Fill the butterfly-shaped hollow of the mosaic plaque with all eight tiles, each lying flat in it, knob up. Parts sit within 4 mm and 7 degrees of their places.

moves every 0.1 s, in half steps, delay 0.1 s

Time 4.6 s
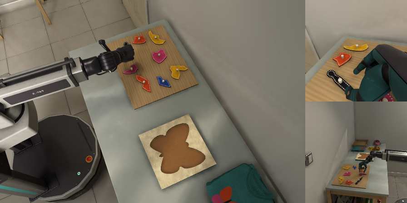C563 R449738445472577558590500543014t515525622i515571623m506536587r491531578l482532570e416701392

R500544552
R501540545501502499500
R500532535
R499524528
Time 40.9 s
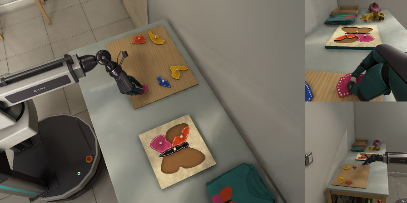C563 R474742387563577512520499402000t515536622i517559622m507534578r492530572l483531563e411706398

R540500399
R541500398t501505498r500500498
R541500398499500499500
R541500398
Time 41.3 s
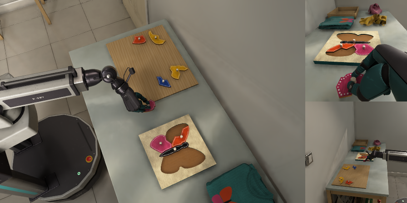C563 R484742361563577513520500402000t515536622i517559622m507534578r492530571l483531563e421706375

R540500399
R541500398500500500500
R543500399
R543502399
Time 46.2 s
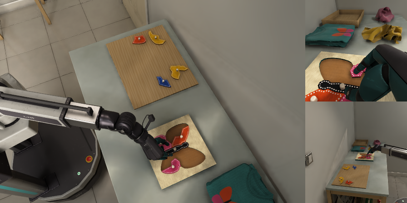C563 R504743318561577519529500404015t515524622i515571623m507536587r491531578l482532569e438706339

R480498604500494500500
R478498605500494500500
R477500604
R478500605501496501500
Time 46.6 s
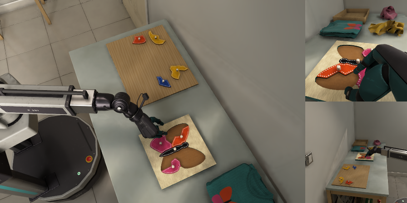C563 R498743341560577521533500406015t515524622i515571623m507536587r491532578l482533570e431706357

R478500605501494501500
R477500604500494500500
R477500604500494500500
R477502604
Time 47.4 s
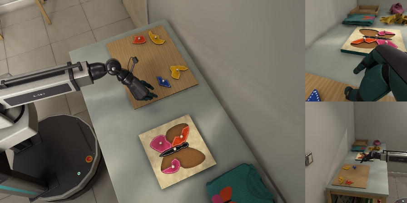C563 R488743388559577524538499408015t515524622i515571623m507536587r491532578l482533570e421706393

R478502603500494500500
R477502604503494500500
R478502603503494500500
R478502605500494500500
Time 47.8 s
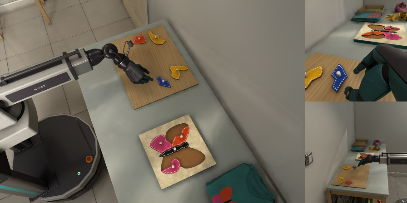C563 R482743411559576526542499409015t515524622i515571623m507536587r491532578l482533570e417706410

R478502603
R478502603501496501500
R478502603501494501500
R477502604500494500500
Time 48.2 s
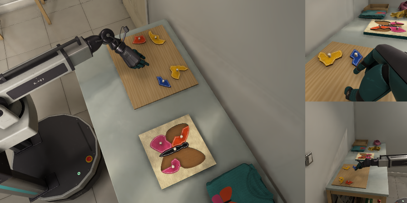C563 R477743435558576528544499410015t515524622i515571623m507536587r491532578l482533570e413707429

R477502604500494500500
R478504603501494501500
R480504601501494501500
R480506596500496500500
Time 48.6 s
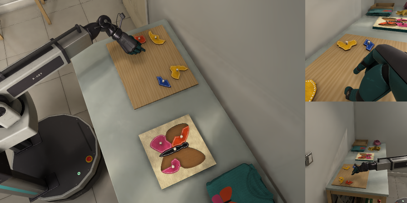C563 R471743458557576530548499412015t515524622i515571623m507536587r491532578l482533570e409707449

R480510584501496499500
R484514570
R492522544501496501500
R496526523
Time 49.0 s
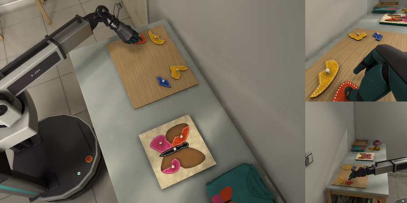C563 R467745477557576531550498413015t515524622i515571623m507536587r491532578l482533570e406709465

R500516508
R501506501
hold
R503500497500500500500
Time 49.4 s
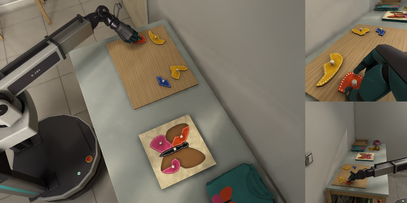C563 R466749481556576532551499414015t515524622i515571623m507536587r491532578l482533570e406712468

R503502497t500503500i500494500
R501510499t499506500i500491499
R500518500t499509500
R501518499t500511499i501494499
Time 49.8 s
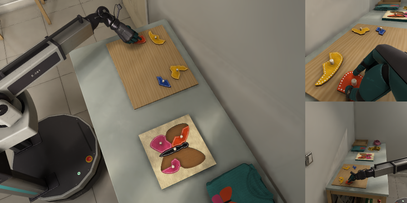C563 R466751481556576532551499414008t515528622i515565623m507536587r491532578l482533570e406713467

R501514499t500505499i501495499
Rt500504500
R501502499t500502500i500502500
Rt500502499i499504500m500499499r500499498l501500500
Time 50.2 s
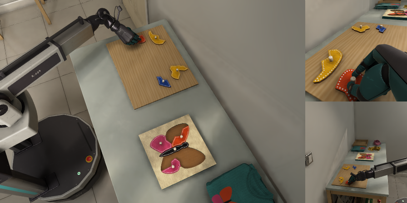C563 R466753481556576532551499414000t515535622i516560622m507536587r491532578l482533570e406716467

Ri500502501m500498496r500499496l501499497
Rl501499496
Ri500499500m500498496r500499496
Rt500501500m500499496r500499496l501500497
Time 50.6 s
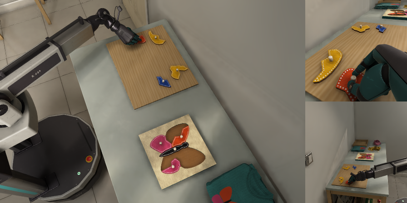C563 R466753481556576532551499414000t516537621i516563622m507535583r491531575l482532567e406716467

Rt500503500i500498500r500499496
Ri500498500m500500497r500499496
Rl501500499
Ri500497499r500500497
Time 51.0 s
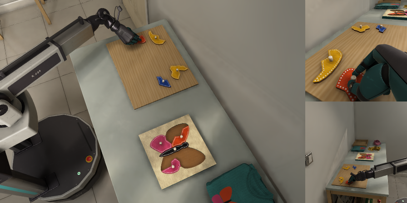C563 R466753480556576532551499414000t516538621i516563622m507534579r492530572l483531564e406716467

R503500497t500503499i501496499
hold
hold
R501500499t499504499
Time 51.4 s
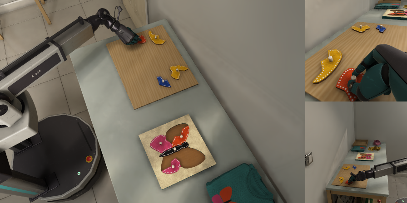C563 R466753480556576532551499414000t516538621i516562622m507534579r492530571l483531563e406716467

hold
R501498499
R501494499
R503486494
R506472486
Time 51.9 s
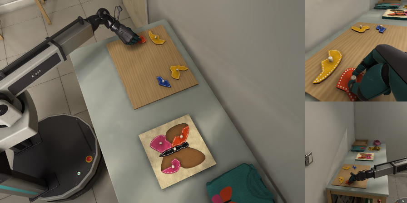C563 R466753480556576532551499414000t515538621i516562622m507534579r492530571l483531563e406715467

R514466471500498500500
R521470450500494500500t501503499
R529476426500494500500
R537482411500494500500
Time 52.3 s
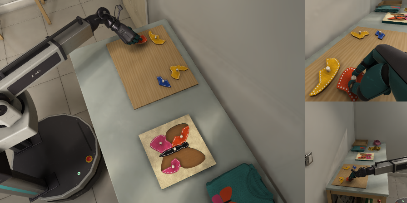C563 R469746474555576533553499415000t515538621i516562622m507534579r492530571l483531563e408710460

R540488402500492500500
R540492399500492500500
R541494398500492500500
R540496399500492500500
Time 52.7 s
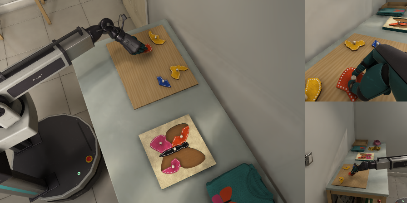C563 R477743453553576537558499418000t515538621i516562622m507534579r492530571l483531563e413707439

R541496398501494499500
R541498398501494499500
R541498398500494500500
R540498399499492499500
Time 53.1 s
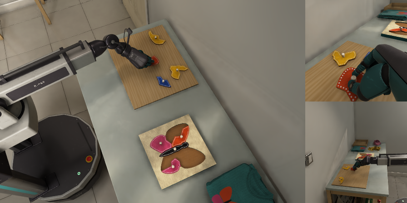C563 R486743430551576541563500422000t515538621i516562622m507534579r492530571l483531563e419706418

R540498399499492499500t502504499i500497500
R540500399500494500500
R541500401500494500500
R541500401500492500500
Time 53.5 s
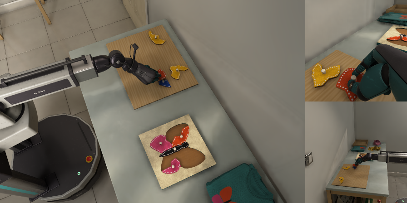C563 R494742408548576543567500426000t516539621i516563622m507534579r492530571l483531563e426706397

R540500399500492500500
R540500399500494500500
R540500399500494500500
R540500399499494499500
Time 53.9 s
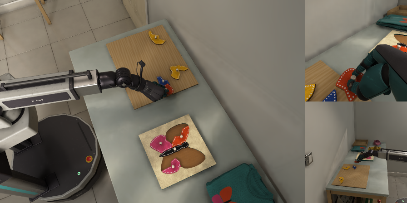C563 R504742383545576547572500431000t517539621i516562622m507534579r492530571l483531563e436706371

R541500398499494499500
R540500399500492500500
R540500402500492500500t499504498i500496499
R541500401500494500500
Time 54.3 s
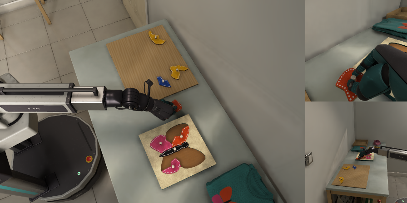C563 R512742363542576549576500435000t517539621i516562622m507534579r492530571l483531563e443706356

R540500399499494499500
R540500399499492499500
R541502401500492500500
R540502402500494500500
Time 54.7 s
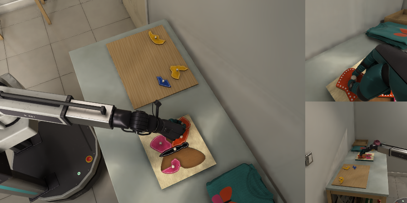C563 R520742341539576552580500440000t516539621i516562622m507534579r492530571l483531563e453706334

R540502402500494500500
R538502406500492500500
R535506415500494500500
R529514426499496499500
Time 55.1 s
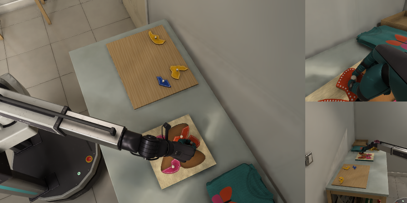C563 R529743319536576555583500445000t516539621i516562622m507534579r492530571l483531563e463707313

R518526452499496499500
R509536480
R501532499
R500514503
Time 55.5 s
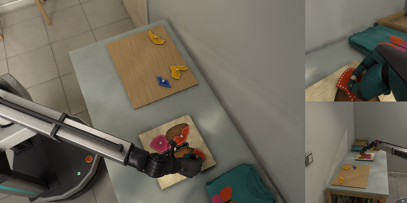C563 R533748308534576556585500447000t516539621i516562622m507534579r492530571l483531563e468712302

R500502503499502501500
hold
hold
R500502503499498499500
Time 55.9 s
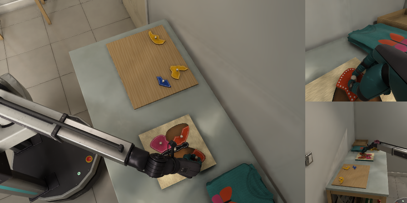C563 R533750308535576555585500447000t516539621i516562622m507534579r492530571l483531563e468713302

R500504503497496500500
R501506501
R501506501
R501506501
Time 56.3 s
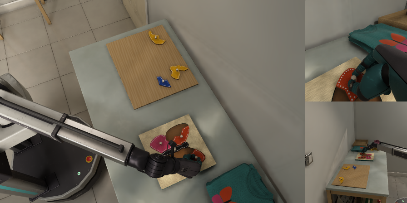C563 R533751308534577555585499448000t516539621i516562622m507534579r492530571l483531563e468713302

R501508501
R506506503499498499500
R508502503499496499500
R507502502500496500500
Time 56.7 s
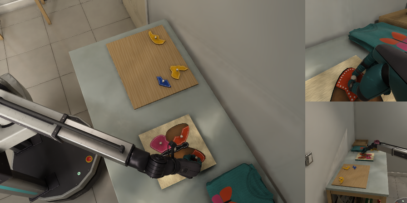C563 R534752308534577555586499449000t516539621i516562622m507534579r492530571l483531563e469715302

hold
hold
R501500501t500504499i500498500r500500499
R501498501t500501500i500499500
Rt500499500i500501500r499500500l499500500
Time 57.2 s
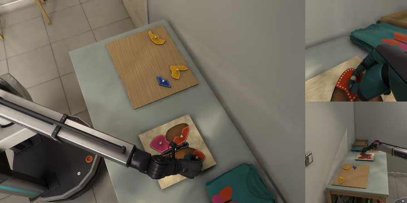C563 R534752308533577555587499450000t516538621i516562622m507534579r492530571l483531563e470715301

Rr499500500l499500500
Rt500499500i500501500r500500499l501500500
Rt500499500i500501500r501500500l501500500
R500494503t500497500i500503500
R500484503t500492500i500508500m500501502r500500502l500500502
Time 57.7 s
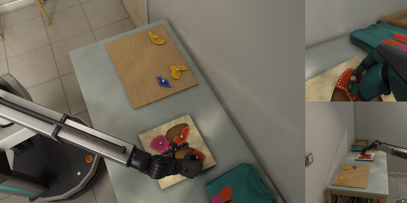C563 R534752308533577555587499450000t516536621i516563622m507534579r492530571l483531563e470715301

R498472507t500489500i500508500m500501505r499501503l500500504
R495466515t499491500i499507500m500501503l500501506
R487470539500498500500m500501503r500501503l500501506
R478478567500496500500i499501500m500501503r500501503l500501504
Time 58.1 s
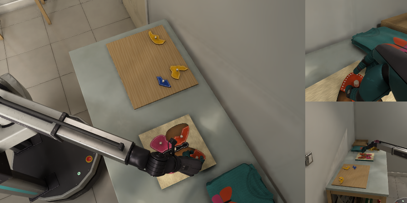C563 R533745312532577555587499451013t515525621i515571622m507535583r491531575l482532567e468709305

R472486587500494500500i500499501
R467490597500494500500r500500501l500501502
R466494601500494500500i500499500m499501502
R466496604501494501500
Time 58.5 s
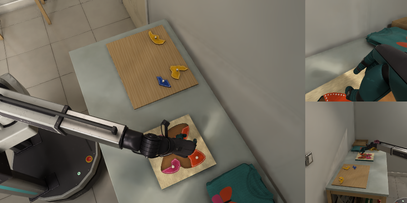C563 R527743330531577556589499454014t515525621i515571623m507536585r492531578l482532570e463707317

R466498604501494501500m500500501
R466498604500494500500
R466500604500494500500
R466500604501494501500
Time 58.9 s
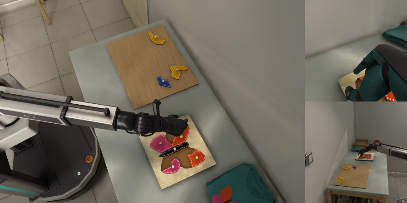C563 R519743353528577557590499457014t515525621i515571623m506536587r492531578l482532570e455706335

R466500601501494501500
R464500602500492500500
R466502604500492500500
R467504602501494501500
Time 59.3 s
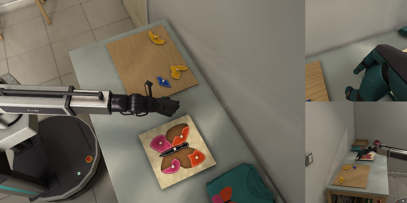C563 R511743376525577559592499462014t515525621i515571623m507536587r492531578l482532570e447706353

R466506601501494501500
R467508597500494500500
R471512585500494500500
R477516571
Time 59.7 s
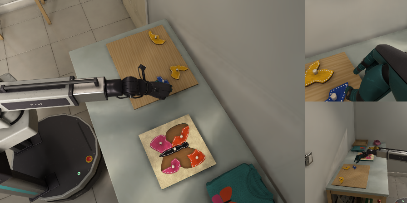C563 R503744398523577560594499465014t515525621i515571623m507536587r492531578l482532570e441707371

R486524546
R492528524503498500500
R498518510
R500506503500498500500
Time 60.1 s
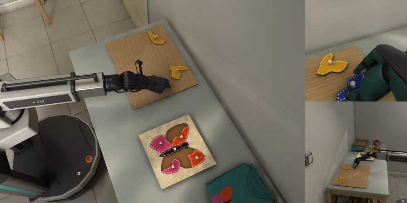C563 R500749407522576561594499467014t515525621i515571623m507536587r492531578l482532570e437711379

hold
hold
R500508500i500495500
R500518500t500504500i501492499
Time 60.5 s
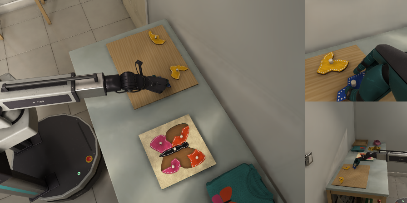C563 R500750407522576561594499467014t515525621i515571623m507536587r492531578l482532570e437712379

R500518500t500508500
R503514500t500511500
R503508500t500509501i500498500
R500504500t500503500i500496499
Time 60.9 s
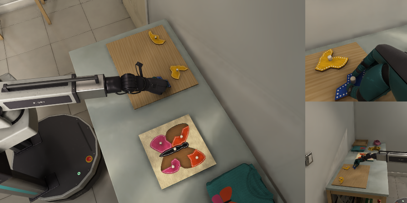C563 R500753407522576561595499467001t515533622i516563622m507536587r492531578l482532570e437715379

Rt500503500
Rt500503498i500501500m500500499r500500498l501500499
Rm500499496r500499496l501499497
Rt500502499i500501501m500498496l501499496
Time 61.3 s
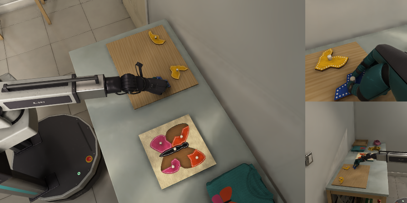C563 R500753407522576561594499467000t515536621i516562622m507536586r492531577l482532570e437715379

Rt500501500m500498496r500499496l501499496
Rm500498496r500499496
Rt500503500i500498500r500499496l501500498
Ri500497499m500500497r500499496
Rt500504499
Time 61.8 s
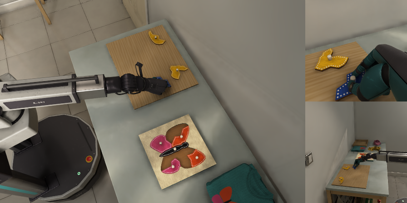C563 R500753407522576561594499467000t515538621i516563622m507534580r492530573l483531565e437715379

Ri500497499
hold
hold
R501496501
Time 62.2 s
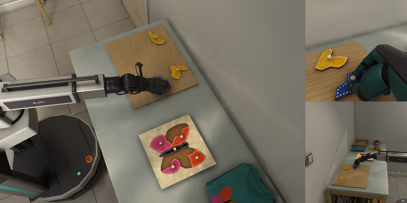C563 R500753407522576561594499467000t515539621i516562622m507534579r492529571l483531564e437715379

R501492499
R500482494500502500500
R500472486500506500500
R501470469500514500500
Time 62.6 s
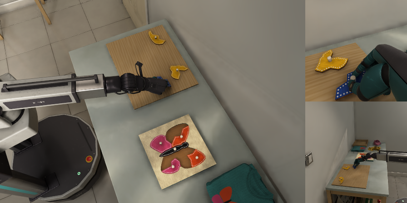C563 R500751406522576561594499467000t515539621i516562622m507534579r492529571l483531564e437713379

R501474452500522500500
R500478439500528500500
R502482429500532500500
R501486425500534500500
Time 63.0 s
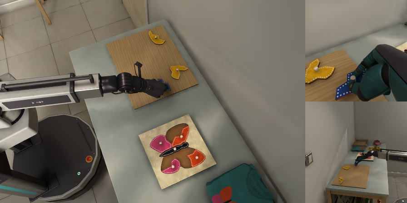C563 R500745396531576557588499453000t515539621i516562622m507534579r492529571l483531564e434708375

R500492424499536501500
R501496422499536501500
R504496422499536499500
R502498424499536499500
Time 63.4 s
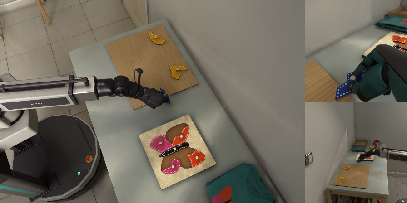C563 R500742376546576545570500429000t515539621i516562622m507534579r492529571l483531564e431706369

R502500424499538501500
R502500424499538501500
R502500424500536500500
R502500424500536500500
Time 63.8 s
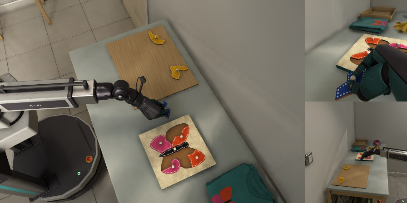C563 R501742361556576533551499414000t515539621i516562622m507534579r492529571l483531564e431706366

R502502424499536501500
R502502424497536500500
R504502425497538500500
R505502424499538501500
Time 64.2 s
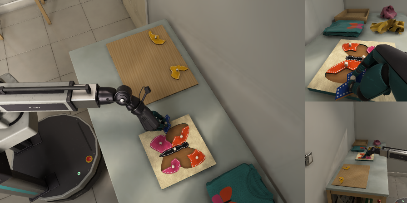C563 R501742343563576517527499404000t515539621i516562622m507534579r492529571l483531564e435706361

R505502424500536500500
R504502422500536500500
R504502425499536501500
R505502427499536501500
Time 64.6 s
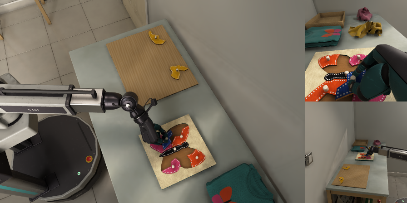C563 R501742325565576499499500400000t515539621i516562622m507534579r492529571l483531564e442706355

R505504429499534501500
R505510441500530500500
R503518453500524500500
R502530473499514501500
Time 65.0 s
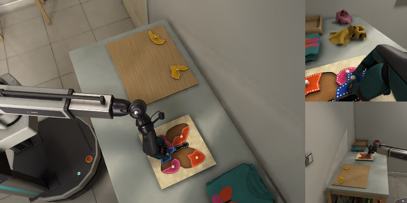C563 R502744308562576482473500404000t515539621i516562622m507534579r492529571l483531564e452708347

R502536490
R500524500
R500508503
hold
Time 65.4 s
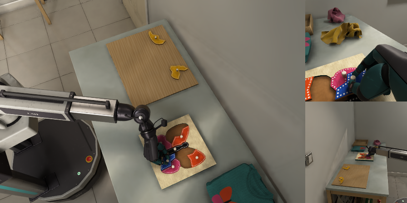C563 R502749305561576479469499405000t515539621i516562622m507534579r492529571l483531564e453712346

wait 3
R500500503
hold
hold
R501500501
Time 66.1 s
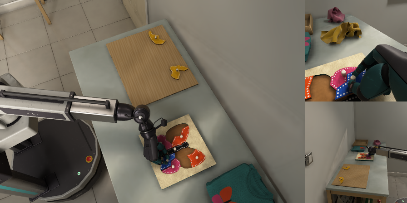C563 R502749306561576479469499405000t515539621i516562622m507534579r492529571l483531564e453712346

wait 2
R501502501504496499500
R501504501506494497500
R501504499
R500506500
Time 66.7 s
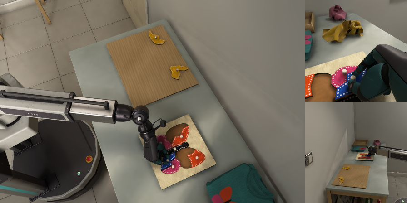C563 R502750306562576483471502404000t515539621i516562622m507534579r492529571l483531564e452712345

R500506500
R501506501
R501506501
R501504501
